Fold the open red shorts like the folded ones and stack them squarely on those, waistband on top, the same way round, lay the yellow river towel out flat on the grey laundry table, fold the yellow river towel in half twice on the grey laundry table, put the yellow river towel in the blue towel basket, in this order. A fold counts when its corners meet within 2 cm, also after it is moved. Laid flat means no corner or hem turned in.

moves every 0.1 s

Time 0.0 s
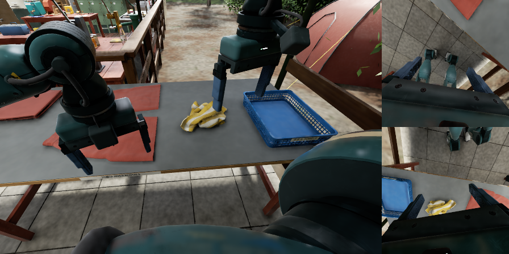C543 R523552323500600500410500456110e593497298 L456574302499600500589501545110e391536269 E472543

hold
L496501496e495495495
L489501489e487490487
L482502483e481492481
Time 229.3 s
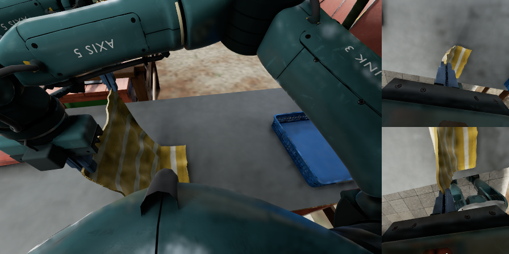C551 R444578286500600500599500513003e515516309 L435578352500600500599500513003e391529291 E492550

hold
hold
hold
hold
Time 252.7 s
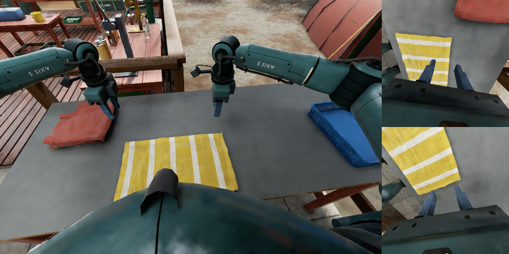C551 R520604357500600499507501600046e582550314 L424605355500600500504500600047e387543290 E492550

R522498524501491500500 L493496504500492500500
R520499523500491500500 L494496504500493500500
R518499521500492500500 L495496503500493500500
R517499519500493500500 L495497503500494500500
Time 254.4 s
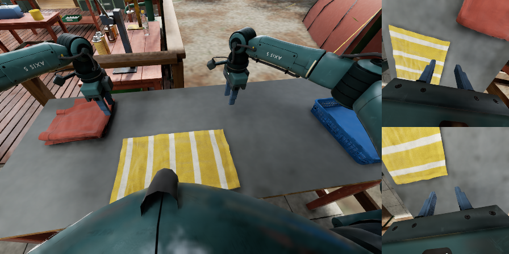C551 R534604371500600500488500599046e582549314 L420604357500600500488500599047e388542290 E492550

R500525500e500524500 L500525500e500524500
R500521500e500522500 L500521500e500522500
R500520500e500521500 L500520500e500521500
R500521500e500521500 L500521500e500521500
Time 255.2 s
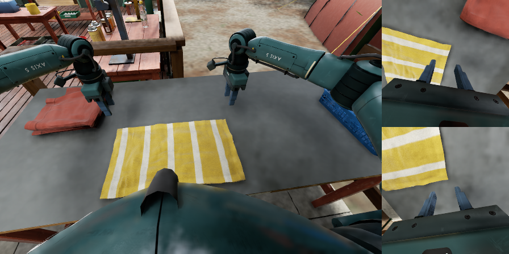C551 R534604371500600500488500599046e582549314 L420604357500600500488500599047e388542290 E492550

R500513499e501517500 L500513500e500516500
R500505500
hold
L500500500
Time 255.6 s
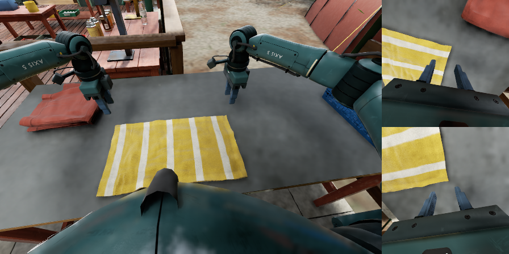C551 R534603371500600500488500599046e582548314 L420602357500600500488500599047e388541290 E492550

hold
hold
E502500
E513503
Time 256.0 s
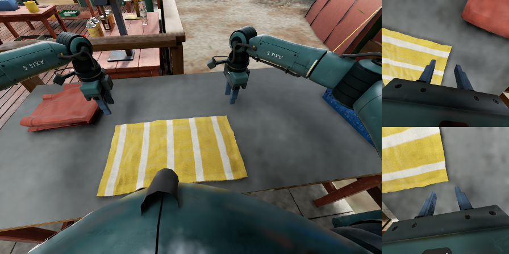C551 R534603371500600500488500599046e582548314 L420603357500600500488500599047e388541290 E492550

E529507
E536509
E528507
hold
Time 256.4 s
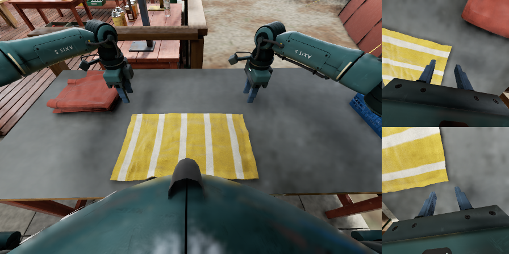C552 R550602366500600500500500600046e591548303 L436602366500600500500500600047e396541303 E499552

hold
hold
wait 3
R500505500 L500506500
R500511500 L499512501
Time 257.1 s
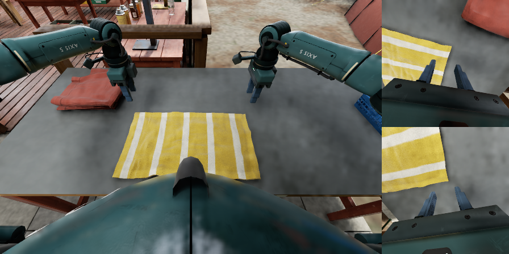C553 R553603365500600500502500600046e593548301 L439603367500600500502500600047e397541305 E500552

R500517499 L499518501
R500520499 L499520502
R499522499 L499523502
R499523499 L499524502
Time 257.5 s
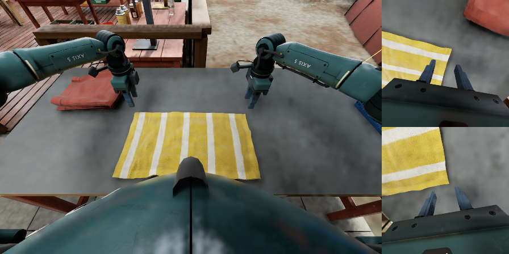C553 R553610365500600500502500600046e592551301 L438610367500600500502500600047e398545305 E500552

R499524499 L499525502
R500523499 L499525501
R500522499 L499523501
R499520499 L499521502
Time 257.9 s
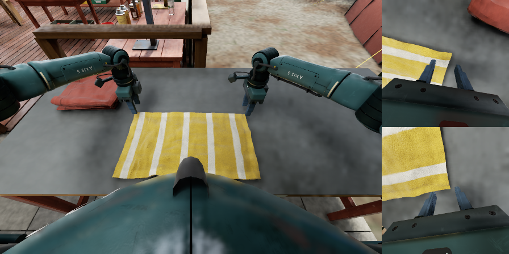C553 R553621364500600500502500600046e591556300 L438622368500600500502500600047e400550305 E500552

R499517499 L499518501
R500513499 L499515501
R500508499 L499509501
hold
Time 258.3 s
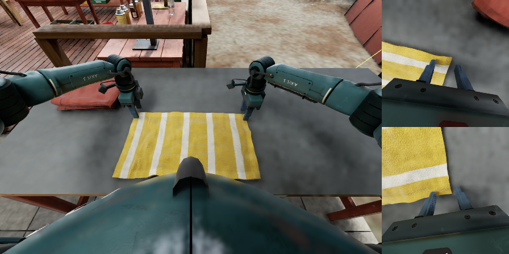C553 R552626364500600500502500600046e590558300 L437628368500600500502500600047e402553306 E500552

hold
hold
R500501500 L500500500
R500502500 L500502500
R500503500 L500503500
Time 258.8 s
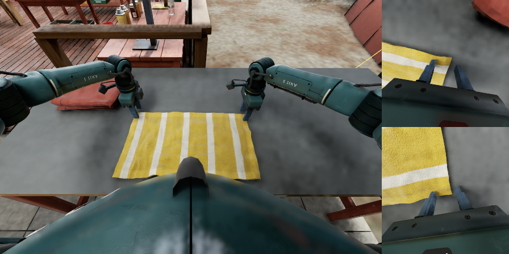C553 R552627364500600500502500600046e590558300 L437628369500600500502500600047e402553306 E500552

R500504500 L500504500
R500504500 L500504500
R500504500 L500504499
R500504500 L500504499
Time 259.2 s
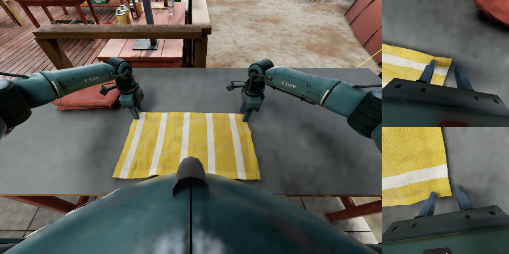C553 R552628364500600500502500600046e590559300 L437630369500600500502500600047e402554306 E500552

R500504500500499499500 L500504500
R500504500 L500503500
R500504500500500500500 L500503500
R501504500 L500503500
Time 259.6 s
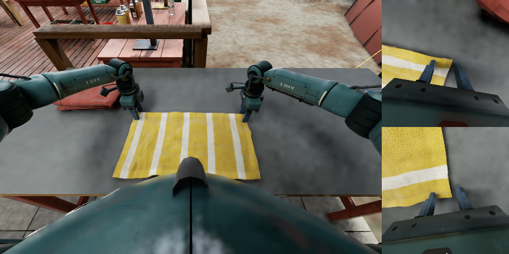C553 R552630364500600500502500600046e589560300 L437631368500600500502500600047e402555306 E500552

R500504500 L500504500
R500504500 L500504500
L500505500
hold
hold
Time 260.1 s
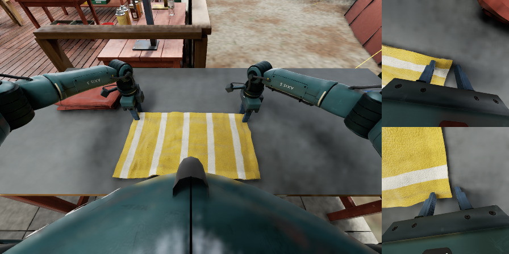C552 R552630364500600500502500600046e589560301 L437632369500600500502500600047e403555306 E500552

hold
hold
R500504500500500500488 L500504500500500500488
hold
hold
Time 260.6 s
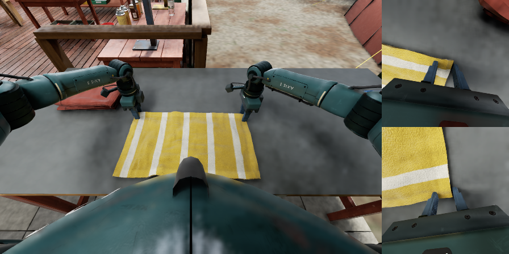C552 R552630364500600499502501600035e589560301 L437632369500600499502501600035e403555306 E500552

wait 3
L500503501
hold
hold
R501504500501500500490 L500504501501500500490
R501504500501500500490 L500504501501500500490
R501504501 L500504501500500500490
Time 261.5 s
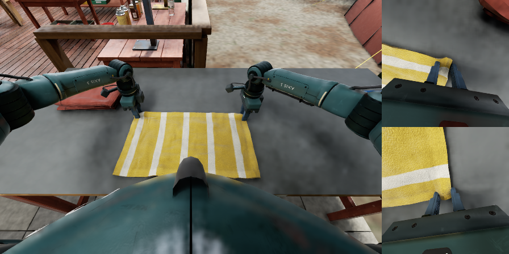C552 R552630364500600500501500600026e589560300 L437632369500600500502500600027e403555306 E500552

R501504501500500499497
R501504501
hold
hold
L500503501
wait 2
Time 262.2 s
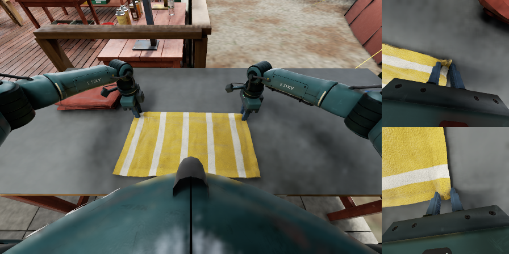C552 R552630364500600500501500600023e589560301 L437632369500600499502501600022e403555306 E500552

R501504501501501500490 L500503501501500500490
R501504501501501500490 L500504501
R501504501500500500491
L499504501500500500497
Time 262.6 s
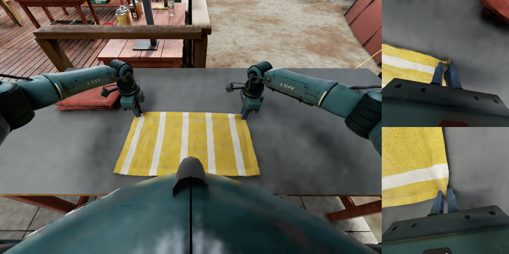C552 R552630364500600500502500600010e589560301 L437632369500600500502500600013e403555306 E500552

hold
hold
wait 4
R501504500500500500495 L499504501500499501495
R501504500500500500495 L499504501500499501495
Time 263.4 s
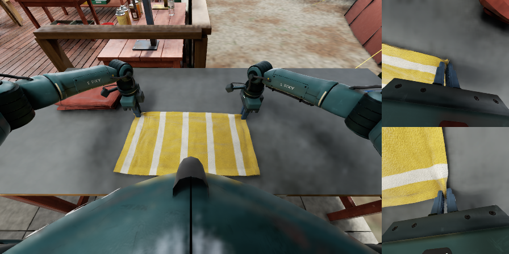C552 R552630364500600500501500600005e589560301 L437632369500600500502500600005e403555306 E500552

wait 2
R501505501
hold
R501504501500500499490 L499504501500500500490
hold
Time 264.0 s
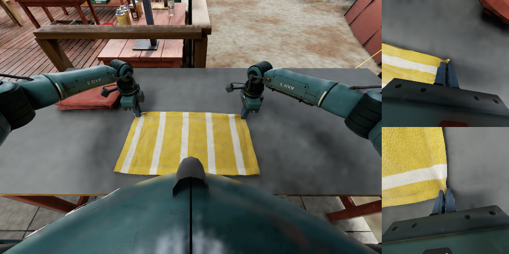C552 R552630364500600500501500600004e589560301 L437632369500600500502500600005e403555306 E500552

hold
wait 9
R501500500 L499501500
R501497500501501500500 L499497500
R501493499 L499493499
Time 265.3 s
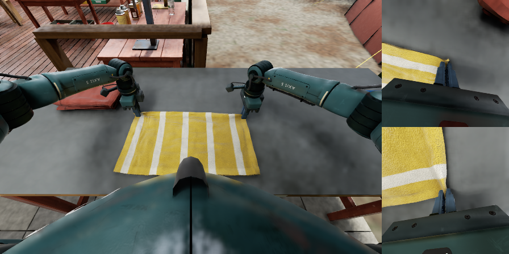C553 R552629363500600500502500600004e590560300 L437631368500600500501500600004e402555306 E500552

R500489498 L499490498501501500500
R500488497 L499489497
R500489497 L500489496
R500489497 L500488496
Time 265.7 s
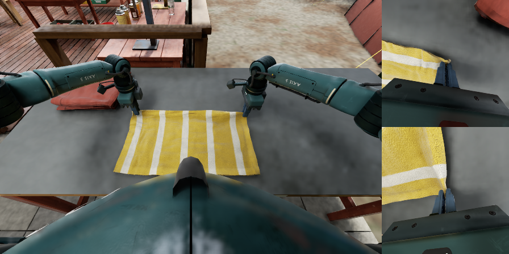C553 R552625362500600501502499600004e592558299 L437627367500600501502499600004e400552305 E500552

R500488496 L499488496
R500487495 L499488494
R500487494501501500500 L500488493501500501500
R500488492 L500487492
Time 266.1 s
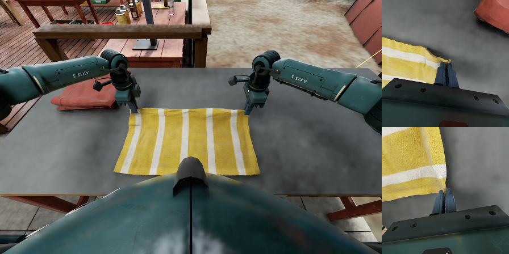C553 R552619360500600502503498600004e594555298 L437621364500600502502498600004e396550303 E500552

R500488490501500500500 L499487490
R499488489 L499488488500500500500
R499488488501500500500 L498489488501500500500
R500489486 L499489487
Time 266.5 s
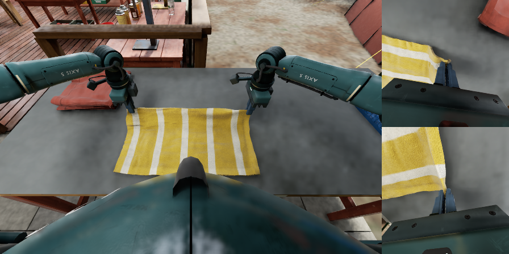C553 R552614355500600503502497600004e599553296 L437616360500600503502497600004e392547301 E500552

R500489485501500500500 L499489486501500500500
R499489485501500500500 L499489484501500500500
R499490485501500500500 L499490484501500500500
R499491483501500500500 L499491483501500500500
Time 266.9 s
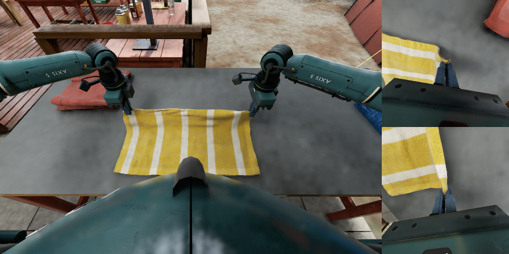C553 R551610349500600504502496600004e603551292 L436612354500600504502496600004e386545297 E500552

R500492482502500500500 L498492482501500500500
R500493482502500500500 L498493481502500500500
R499494482502500500500 L499494481502500500500
R499495481 L499495481502500500500
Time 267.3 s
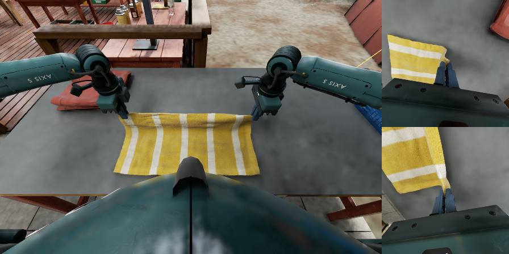C553 R551607341500600507502493600004e608550288 L436609346500600507502493600004e381543292 E500552

R499496480502500500500 L499496480502500500500
R499498480502500500500 L498498480502500500500
R500500480502500500500 L498500480502500500500
R500501480502500500500 L498501480502500500500
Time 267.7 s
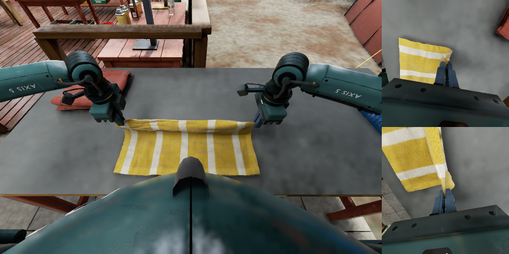C553 R551606332500599510502490599004e612550283 L435608336501599511502489599004e376543286 E500552

R499501480503500500500 L499501480502500501500
R499501480503500500500 L499502480502500501500
R500502481502500499500 L498503481503500500500
R500504482502500500500 L498504481503500500500
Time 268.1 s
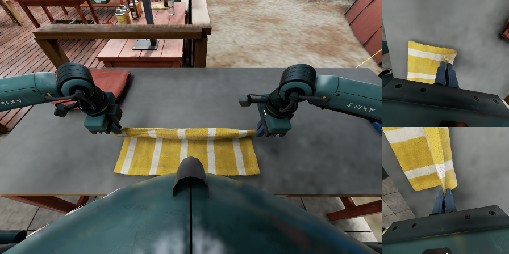C553 R550607323501599514502486599004e615550279 L434608328500599515502485599004e372543281 E500552

R499505482503500500500 L498505482503500500500
R499506482504500500500 L499507483503500500500
R499508483503500500500 L499508483503500500500e495499490
R500509485503500500500 L498509484503500500500
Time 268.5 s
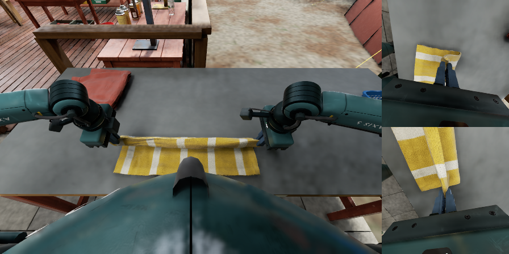C553 R550610316500598519502481598004e617551274 L434611321501598519503481598004e369544276 E500552

R500510486503500500500 L499509487503500500500
R500510487504500499500 L499511487503499501500
R500511488504500499500 L499511488504499501500
R500512489503500500500 L499512489504500500500
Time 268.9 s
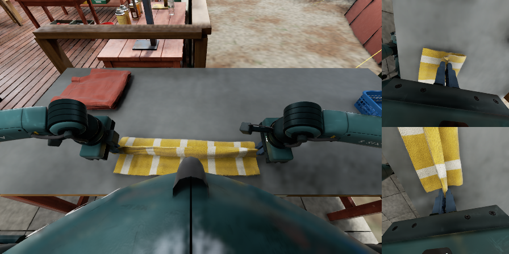C553 R549614310501597524502476597004e619553271 L434616315500597524502476597004e367545272 E500552

R500512491503500500500 L499512491503500500500
R501512493504500500500 L499512493503500500500
R501512494504500500500 L499511495504500500500
R501511496504500500500 L499511496504500500500
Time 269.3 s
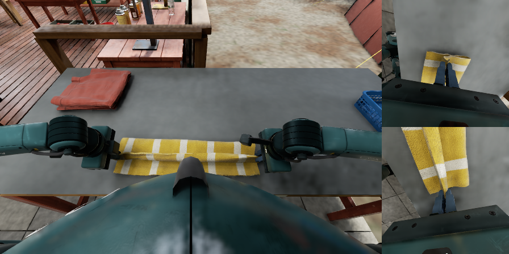C553 R549619308501596528502472596004e620555269 L433620313501596528502472596004e366547270 E500552

R500511496503500500500 L499511497503500500500
R500511497503500499500 L499511497503500500500
R500510497503500499500e500503500 L499511497503500500500
R500510498503500500500e500501500 L499510498503500500500
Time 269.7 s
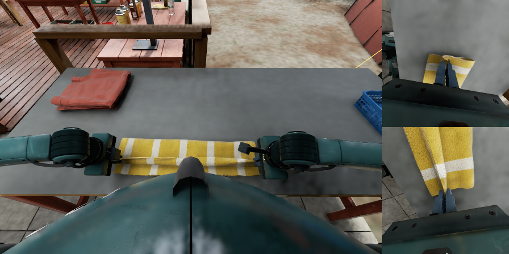C553 R549624306501594533502467594004e619557268 L433626311501595532502468595004e366549268 E500552

R500508499e500502499 L499509499503500501500
R501505500501500500500 L500505500
hold
hold
hold
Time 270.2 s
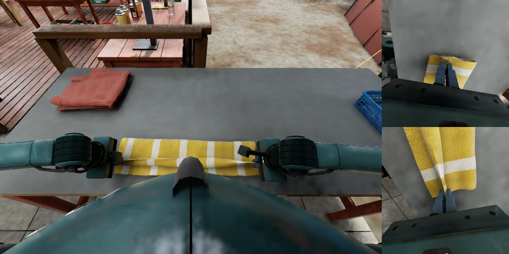C553 R549625306501594534502466594004e619558267 L433627311501594534503466594004e366551268 E500552

R500497504 L499497503
R500493508501500500500 L499493505
R501491510 L499491507
R501490511 L500491507501499500500
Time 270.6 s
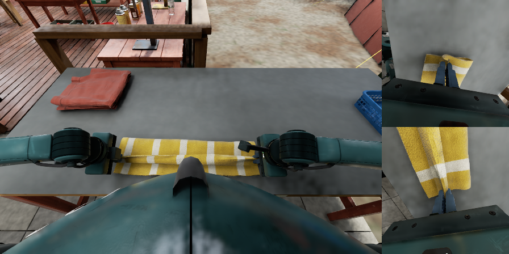C553 R549623309500594534502466594004e619557268 L433625313501594534503466594004e366550269 E500552

R501490512501500499500 L500491507
R501491512 L500491507
R501491511502500500500 L500492507501500500500
R500492510 L500493507
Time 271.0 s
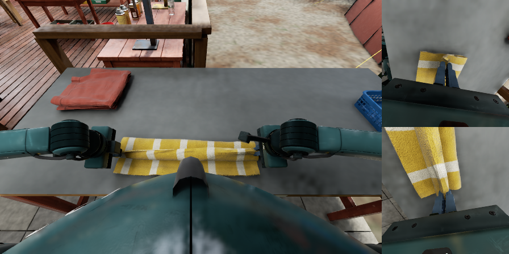C553 R549619314501593536502464593004e619555270 L433621316501593536502464593004e366549269 E500552

R501494509 L499494505501500500500
R501495508501500499500 L499495504
R501496506 L500497503501499500500
R500498503502500500500 L500498502502499500500
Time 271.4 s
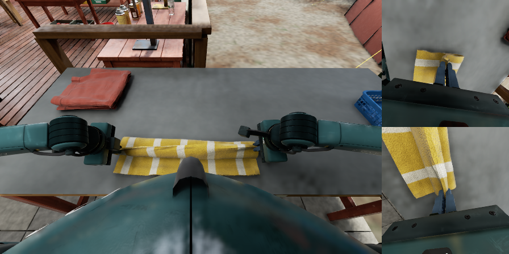C553 R550617317501593537502463593004e619555271 L434619318501593536501464593004e366548269 E500552

R500500501503500500500 L499499501503500500500
R500502499503500500500 L499501499503500500500
R501504498503500500500 L499504497503500500500
R501507496504500500500 L500507496503500501500
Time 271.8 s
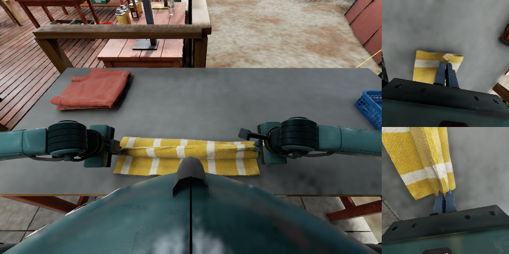C553 R550618317501591541502459591004e619555270 L433620317501591540501460591004e366549268 E500552

R501509494504500500500 L500508495504500501500
R501510493503500500500 L500509494504500500500
R500510493503500500500 L499510494503500500500
R500511492503500499500 L499510494503500500500
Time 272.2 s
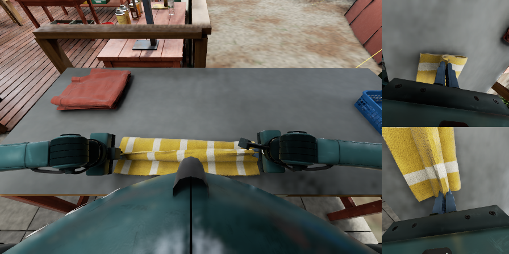C553 R549622314501589545502455589004e620557268 L433624315501589545502455589004e366551267 E500552

R501511492503500499500 L500509494
R500508493502500500500 L500508494502499500500
R500505495 L500505497
hold
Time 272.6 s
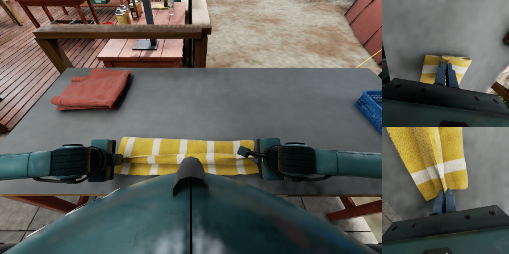C553 R549625311501588547502453588004e620559266 L433627313501588547501453588004e366552266 E500552

L499500500
hold
hold
hold
R501497502 L500497501499500500500
